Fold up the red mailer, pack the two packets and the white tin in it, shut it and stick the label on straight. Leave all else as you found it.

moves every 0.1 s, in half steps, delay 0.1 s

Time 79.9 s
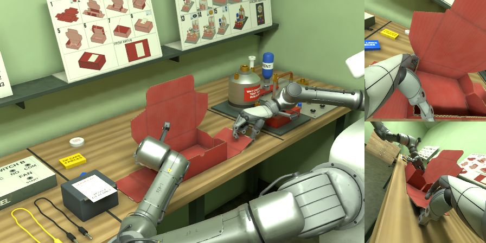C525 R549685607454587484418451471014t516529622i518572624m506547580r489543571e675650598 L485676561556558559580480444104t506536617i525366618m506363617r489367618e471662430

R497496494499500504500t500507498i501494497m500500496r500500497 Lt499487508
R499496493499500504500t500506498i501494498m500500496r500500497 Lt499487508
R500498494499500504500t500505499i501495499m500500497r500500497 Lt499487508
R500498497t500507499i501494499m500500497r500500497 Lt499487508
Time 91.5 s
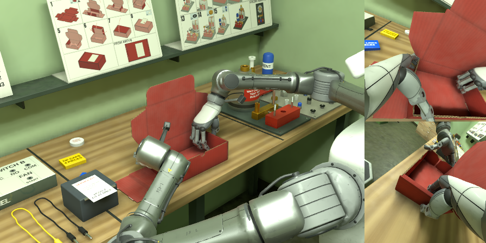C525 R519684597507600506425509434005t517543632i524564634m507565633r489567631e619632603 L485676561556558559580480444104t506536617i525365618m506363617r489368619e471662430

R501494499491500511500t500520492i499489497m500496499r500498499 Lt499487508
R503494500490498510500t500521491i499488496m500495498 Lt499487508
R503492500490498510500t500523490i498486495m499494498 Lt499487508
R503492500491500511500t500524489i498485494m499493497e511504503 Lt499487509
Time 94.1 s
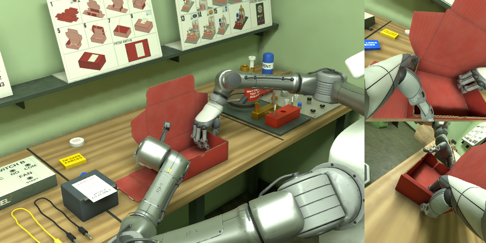C525 R519684597503600503426504433003t518544632i524563635m506563634r489564630e621633603 L485676561556558559580480444104t506537616i525365618m506362617r489368619e471662430

R499524499513502485500t498532483i498482492 Lt499491506i499503502
R501530499513500485500t504533482i498481491m500493497r500497499 Lt499491506i500504502
R503532500510500487500t504534482m500493498 Lt499490507m500504502
Rt504534482i497482492 Lt499489507i499505503
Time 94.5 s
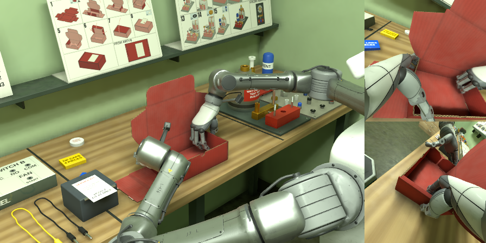C525 R519684597512598512426517435003t517542633i525561634m506562632r489562630e616630602 L486676561556558559580480444104t506537617i525364618m506362617r489368619e471663430

R506524503497500500500t504535482 Lt499491506i499503502
R507514504489500508500t504535482 Lt499494504i499501501m500502501
R508506506486498514500t504535482i496483493
R508500506484498515500t504535482
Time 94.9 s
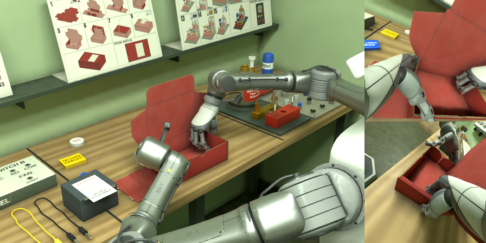C525 R519684597511599511426515435003t517541633i526561633m506561633r489562630e616631602 L485676561556558559580480444104t506537616i525364618m506362617r489368619e471663430

R506496503489500511500t504534482r500497499e518506504 Lt500493504
R504498501494500506500t504533482i495480491m499492496 Lt500493505e504508496
Rt504533483 Lt500493505
Rt504532483m500491496 Lt500493505i500502501
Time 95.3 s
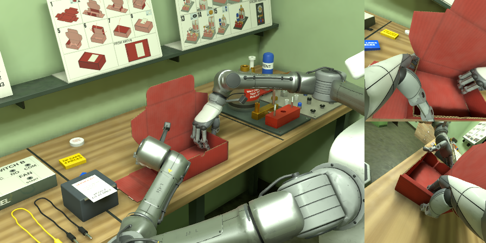C525 R519684597503600503425504433003t517543633i524562635m506563634r489563630e621632603 L485676561556558559580480444104t506538615i525364618m506362617r489368619e471662430

Rt503532483 Lt499492505
R500502500503502497500t503532483 Lt499491506i500503501m500503501
R500506500506502494500t503532483 Lt499490507i499503502
R500512500507500493500t503532483 Lt499489507i499504502
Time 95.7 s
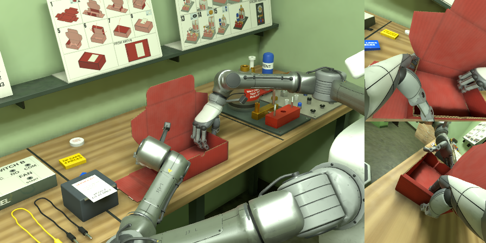C525 R519684597503600503426505433003t517543633i520562634m507563634r489563630e621632603 L485676561556558559580480444104t506538616i525364618m506362617r489368619e471662430

R500518500509500492500t503532483 Lt499489507
R500522500509502489500t503532483 Lt499488508m501504502
R500528500509502489500t502532484 Lt499488508i499505503
R501534501507500490500t504534482i501481492m499493498 Lt499488508
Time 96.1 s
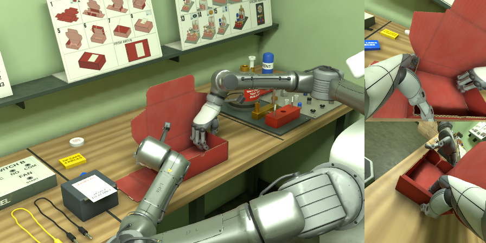C525 R519684597509599509426512434003t517542633i520562634m507562633r489562630e618630602 L486676561556558559580480444104t506537617i525364618m506362617r489368619e471662430

R503538503507500490500t504535482 Lt499493504i499503501m500503501
R503540503506500492500t504535482 Lt499495503i500502501m500502501
Rt504535482m500494498
R507532504496502499500t504535482
